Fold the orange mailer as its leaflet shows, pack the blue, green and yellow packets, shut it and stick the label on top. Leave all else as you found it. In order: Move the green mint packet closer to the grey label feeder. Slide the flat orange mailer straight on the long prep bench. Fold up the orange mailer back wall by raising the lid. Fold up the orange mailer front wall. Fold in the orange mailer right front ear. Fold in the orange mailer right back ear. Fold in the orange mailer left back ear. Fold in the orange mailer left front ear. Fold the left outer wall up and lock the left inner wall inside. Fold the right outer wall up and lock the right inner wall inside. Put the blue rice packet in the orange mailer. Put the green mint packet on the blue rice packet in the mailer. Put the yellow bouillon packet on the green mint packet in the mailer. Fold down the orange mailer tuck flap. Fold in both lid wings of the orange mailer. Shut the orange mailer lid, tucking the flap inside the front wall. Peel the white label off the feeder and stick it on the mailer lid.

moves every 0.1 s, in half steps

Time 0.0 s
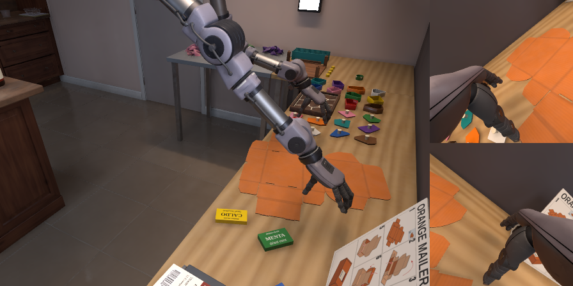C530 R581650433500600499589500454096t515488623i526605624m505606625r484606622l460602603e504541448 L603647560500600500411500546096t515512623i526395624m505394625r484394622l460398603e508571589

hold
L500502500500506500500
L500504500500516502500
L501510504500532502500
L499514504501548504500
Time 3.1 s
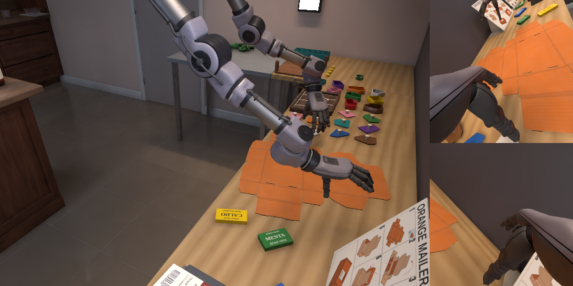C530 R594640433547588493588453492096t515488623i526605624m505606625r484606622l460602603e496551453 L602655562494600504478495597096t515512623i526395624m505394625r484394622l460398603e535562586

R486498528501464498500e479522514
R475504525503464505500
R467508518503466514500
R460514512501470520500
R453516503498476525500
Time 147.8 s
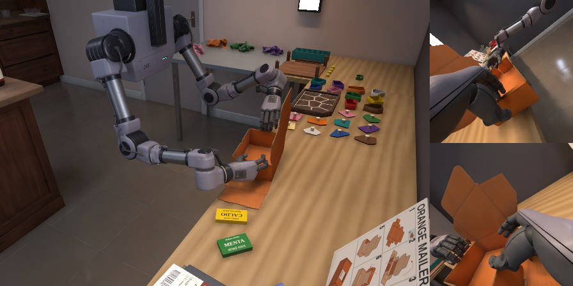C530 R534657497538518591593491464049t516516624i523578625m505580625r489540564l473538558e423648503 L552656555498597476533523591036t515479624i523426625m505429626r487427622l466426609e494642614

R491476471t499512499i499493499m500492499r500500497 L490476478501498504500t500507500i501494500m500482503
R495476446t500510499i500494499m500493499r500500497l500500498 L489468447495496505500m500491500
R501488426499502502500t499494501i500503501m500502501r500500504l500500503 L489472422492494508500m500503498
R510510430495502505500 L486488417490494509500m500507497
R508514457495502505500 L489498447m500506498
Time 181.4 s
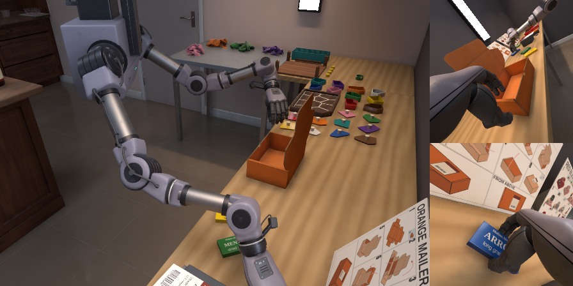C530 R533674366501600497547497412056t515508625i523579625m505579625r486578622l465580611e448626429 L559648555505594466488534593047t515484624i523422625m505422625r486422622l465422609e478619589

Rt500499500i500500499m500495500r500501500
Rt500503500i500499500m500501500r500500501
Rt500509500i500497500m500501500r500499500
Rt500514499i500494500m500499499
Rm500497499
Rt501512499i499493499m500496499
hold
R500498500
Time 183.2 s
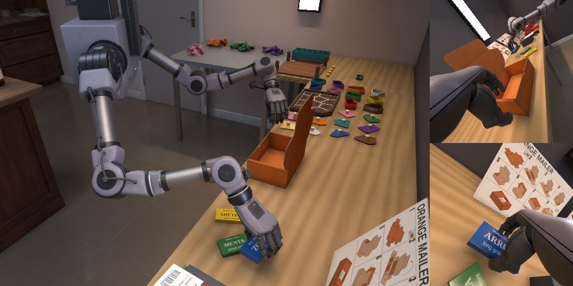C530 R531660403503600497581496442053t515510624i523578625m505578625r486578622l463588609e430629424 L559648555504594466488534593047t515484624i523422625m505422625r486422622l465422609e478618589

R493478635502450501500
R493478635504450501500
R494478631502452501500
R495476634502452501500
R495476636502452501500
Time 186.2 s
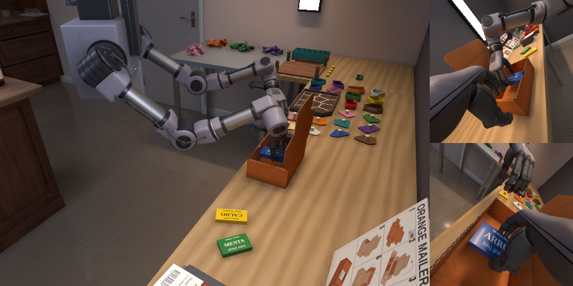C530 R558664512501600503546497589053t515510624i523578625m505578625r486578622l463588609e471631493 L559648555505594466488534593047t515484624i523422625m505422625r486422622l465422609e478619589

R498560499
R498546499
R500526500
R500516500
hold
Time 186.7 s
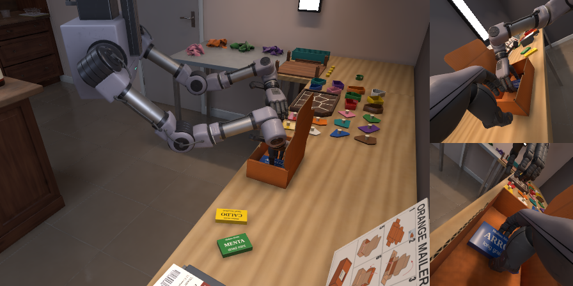C530 R558673512501600503546497589053t515510624i523578625m505578625r486578622l463588609e469633493 L559648555505594466488534593047t515484624i523422625m505422625r486422622l465422609e478619589

R500502500
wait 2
Rt500506500i500496500m500498500r500499500
Rt499500500i500499500m500499500r500499500
R500494500t500499500i500501500m500501500r500501500
R500490500l500501500
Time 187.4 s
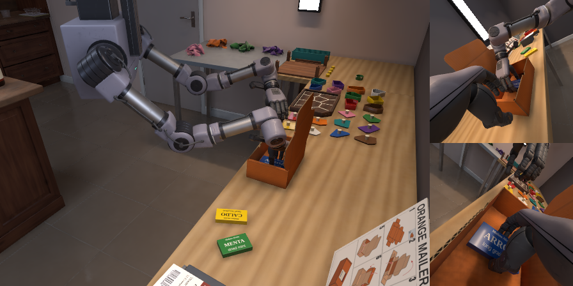C530 R558672512502600503546497589056t515508624i523579625m505579625r486579622l463588609e469633493 L559648555505594466488534593047t515484624i523422625m505422625r486422622l465422609e478619589

R500478500t501500500i500501500m500502500r500502500l500502499
R500464500t500499500i500501500m500502500r500502500
R502436499t500495500i501505500m500505500r499506500l499505498
R499416496t500493500i501511500m500510500r499511500l498509497
R486408484500502500500t500491500i501513500m500512500r499513500
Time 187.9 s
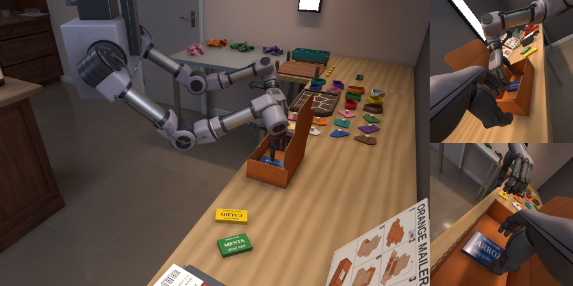C530 R558658512502600503546496589070t515502625i524587626m505587625r486588622l462592608e471631493 L559648555505594466488534593047t515484624i523422625m505422625r486422622l465422609e478619589

R468422468500504500500t500491500i501512500m500512500r499512500l498511495
R442450440499516502500t500494500l498507497
R427478419501532502500t500498500l499504498
R422500403501550502500t500501500
R423512397499564502500l500499501
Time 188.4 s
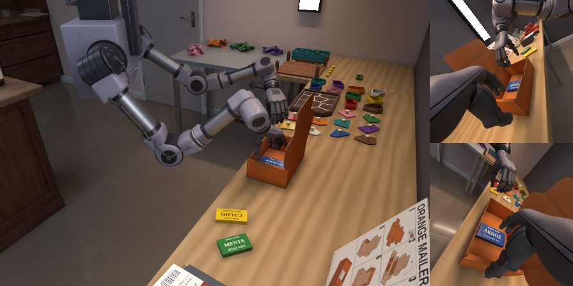C530 R542649493503600503568496573085t515496625i525596626m505597625r485597622l461600604e460641483 L559648555504594466488534593047t515484624i523422625m505422625r486422622l465422609e478618589

R430514397500572500500l500498501
R435514398500572500500
R441514394500574500500l500499501
R447514395499572502500l500499501
R451514395499574502500
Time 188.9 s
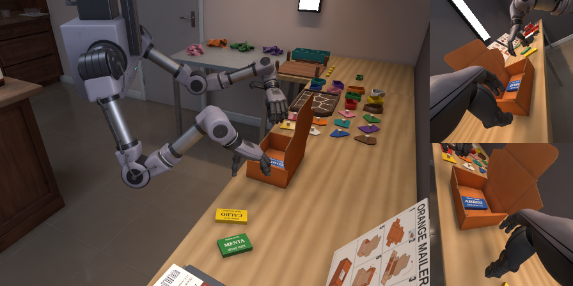C530 R526652467503600501599496517085t515496625i525596626m505597625r485597622l461597606e436649463 L559648555504594466488534593047t515484624i523422625m505422625r486422622l465422609e478618589

R456514398500572500500l500499501
R463514398500574500500
R463514396499574502500
R469512396498574501500
R474512395498574499500
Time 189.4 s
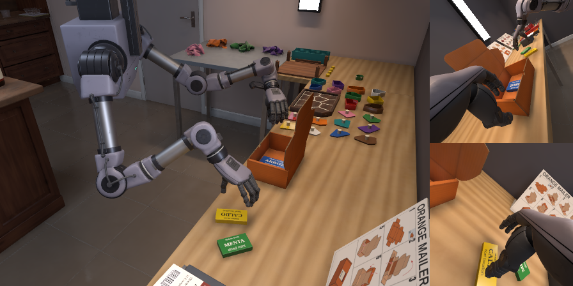C530 R517656440503600499589497454085t515497625i525596626m505597625r485597622l462596606e422646446 L559648555505594466488534593047t515484624i523422625m505422625r486422622l465422609e478619589

R480514396500574500500
R483514399499574502500
R489514401499572502500
R495514407498568501500
R501510430498552501500
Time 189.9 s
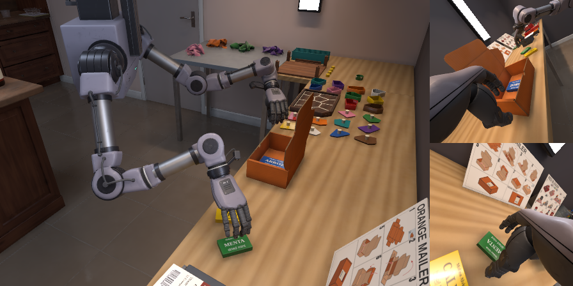C530 R514659416502600497546496411085t515497625i525596626m505597625r485597622l462596606e423640436 L559648555505594466488534593047t515484624i523422625m505422625r486422622l465422609e478619589

R502506455499534502500
R502504478500518500500
hold
hold
hold
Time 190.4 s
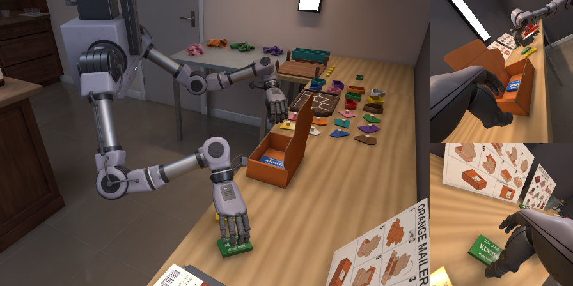C530 R514659412502600497536496407085t515497625i525596626m505597625r485597622l462596606e427639436 L559648555505594466488534593047t515484624i523422625m505422625r486422622l465422609e478619589

R501508498500502500500t500501500i500499500m500498500r500499500l500502499
R499520496500506500500t500504500i500496500m500495500r500496500l500499500
R497536495500512500500m500495500l500499500
R496548493500514500500t500504500i500496500m500495500r500496500l500500501
R497552495500510500500t500504500i500496500m500495500r500496500l500498501
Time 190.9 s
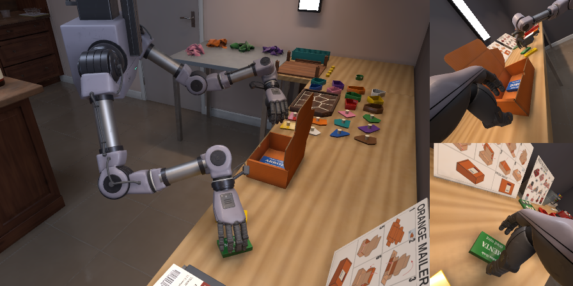C530 R514667410501600497528497404075t515501625i525592626m505591625r485593622l462596606e427641439 L559648555505594466488534593047t515484624i523422625m505422625r486422622l465422609e478619589

R497548495500506500500i500496500m500495500r500496500l501495502
R498538499t500504500i500496500m500495500r500496500l500498501
R500526500t500504500i500496500m500495500r500496500l500499500
R500514500i500496500m500495500r500495500l500498501
Rt500503500i500496500m500495500r500495500l501497501
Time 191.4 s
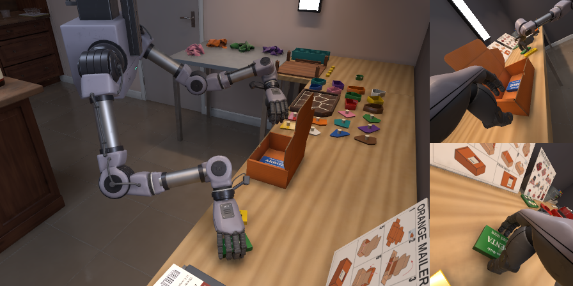C530 R513674410501600497527497404063t515506625i524585626m505583625r486586622l463589609e426644442 L559648555505594466488534593047t515484624i523422625m505422625r486422622l465422609e478619589

R500500500t500503500i500496500m500495500r500495500l501495501
Rt500504500i500495500m500495500r500495500l501495500
Ri500495500m500495500r500495500l501496500
Rt500504500i500495500m500495500r500495500l501496500
Rt500499500i500495500m500501500r500495500l501496500
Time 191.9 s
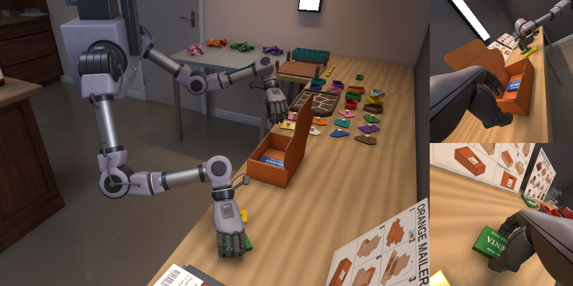C530 R513674410501600497527497404053t515509625i523578626m505577626r486578622l465582610e426644442 L559648555505594466488534593047t515484624i523422625m505422625r486422622l465422609e478619589

Ri500495500m500501500r500495500l501496500
Ri499495500r500500499l501496500
Ri499494500r500501500l501496500
Rt500503500i500499500m500499500r500499500l501495500
Rt500509499i500498499m500498499r500499500l501494500
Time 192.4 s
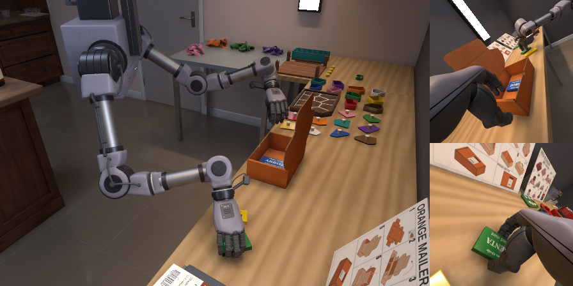C530 R513674410501600497527497404054t515507625i523574626m505578625r487576622l466575610e426644442 L559648555505594466488534593047t515484624i523422625m505422625r486422622l465422609e478619589

Rt500514499i500496499m500497499
Ri500494498m500497499r500498500
Rt500512500i499491499m500496500l500498500
Rm500495500l500498500
Rt501512499m500496500
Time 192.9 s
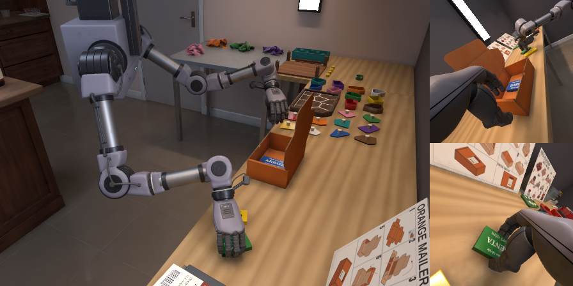C530 R513674410501600497527497404050t515509625i523574626m505575625r487576622l467570610e426644442 L559648555505594466488534593047t515484624i523422625m505422625r486422622l465422609e478619589

Rt501513499r500497499
hold
hold
R500490500
R501478502500498500500
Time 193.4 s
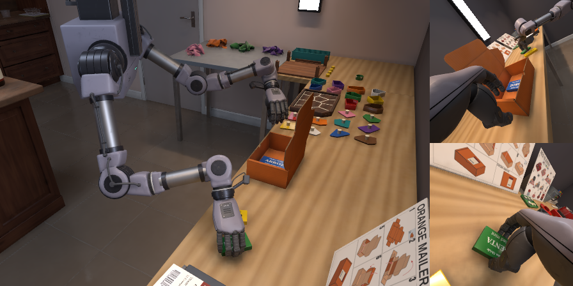C530 R513673410501600497527497404050t515509625i523574626m505575625r487576621l467570610e426643442 L559648555505594466488534593047t515484624i523422625m505422625r486422622l465422609e478619589

R504462516500490500500
R507452533500476500500
R512456560499456502500
R516464582499440502500
R520468597500430500500
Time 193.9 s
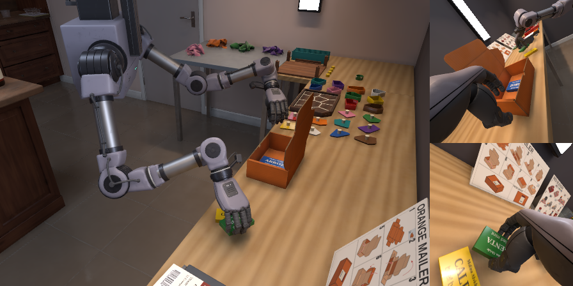C530 R516663424502600497557496418050t515509625i523574626m505575625r487576621l467570610e425644444 L559648555505594466488534593047t515484624i523422625m505422625r486422622l465422609e478619589

R522470600502428499500
R523470600502426501500
R523470600502426501500
R524468605502424499500
R523470602502426499500
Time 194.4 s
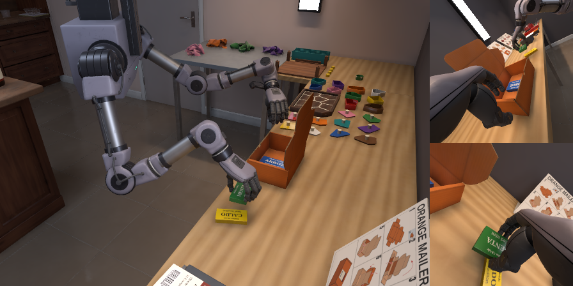C530 R522655449503600499595496470050t515509625i523574626m505575625r487576621l467570610e426648453 L559648555505594466488534593047t515484624i523422625m505422625r486422622l465422609e478618589

R523470602500426500500
R527472603500426500500
R537476604502428501500
R548482603502430501500t502513499m500497499r500499500
R563488607502432501500
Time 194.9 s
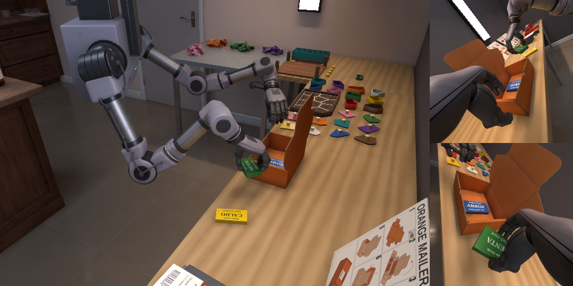C530 R531649476503600500595497532050t516509625i523574626m505575625r487576621l467570610e440649469 L559648555505594466488534593047t515484624i523422625m505422625r486422622l465422609e478619589

R575494609502434501500
R581498608502434501500
R581498608502436501500
R580498606500436500500
R574498598501442498500
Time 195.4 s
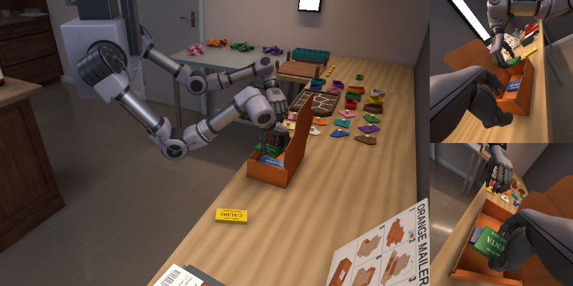C530 R551649503501600502562497578050t516510625i523574626m505575625r487576621l467570610e464638488 L559648555505594466488534593047t515484624i523422625m505422625r486422622l465422609e478619589

R555498576501454498500
R536498550501470498500
R517500521500486500500
R507502506
hold
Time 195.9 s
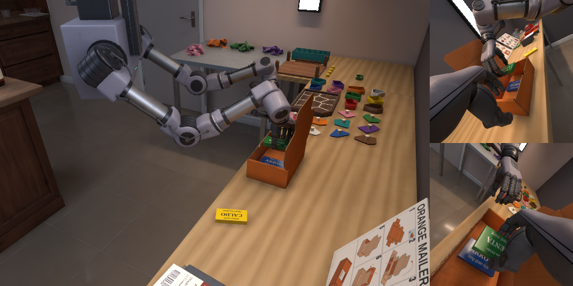C530 R558649512501600503546497589050t516510625i523574626m505575625r487576622l467570610e474628494 L559648555505594466488534593047t515484624i523422625m505422625r486422622l465422609e478619589

hold
R500510500
R500522500
R500544500t500513499
R501560498
R501568498
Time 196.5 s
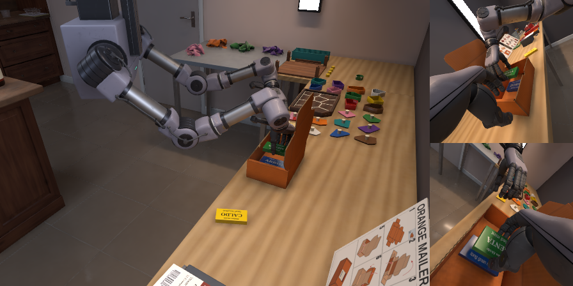C530 R558657512501600503546497589050t516510625i523574626m505575625r487576622l467570610e472630493 L559648555505594466488534593047t515484624i523422625m505422625r486422622l465422609e478619589

R502560501
R502550501
R500536500
R500522500
R500512500
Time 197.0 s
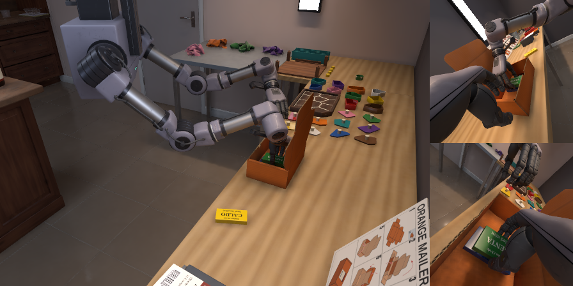C530 R558668512501600503546497588050t516510624i523574626m505575625r487576622l467570610e470632493 L559648555505594466488534593047t515484624i523422625m505422625r486422622l465422609e478619589

hold
hold
hold
Rt500506500i500496500m500498500r500499500
Rt501500500i500499500m500499500r500499500
R500498500t500499500i500501500m500501500r500501500l500501500
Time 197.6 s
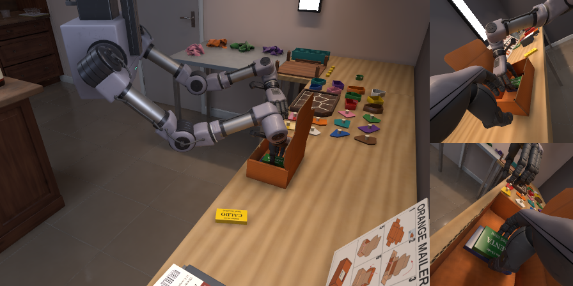C530 R558669512501600503547497588052t516508625i523575626m505575625r487576622l467570610e470632493 L559648555505594466488534593047t515484624i523422625m505422625r486422622l465422609e478619589

hold
Rt499500500i500501500m500502500r500502500l500502500
Rt500499500i500501500m500502500r500502500l500502500
Rt500496500i501505500m500505500r500505500l499505500
Rt500494500i501511500m500510500r499510500l498509500
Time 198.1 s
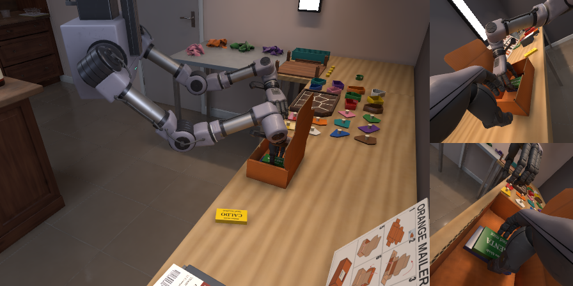C530 R558668512501600503547497588059t516505625i523579626m505580625r486580622l466574610e470632493 L559648555505594466488534593047t515484624i523422625m505422625r486422622l465422609e478619589

Rt500492500i501514500m500512500r499512500l497514500
Rt500491500i501513500m500512500r499512500l497515499
Rt500495500i501508499m500508500
Rt500499500l499505498
Rt500502500l499503499
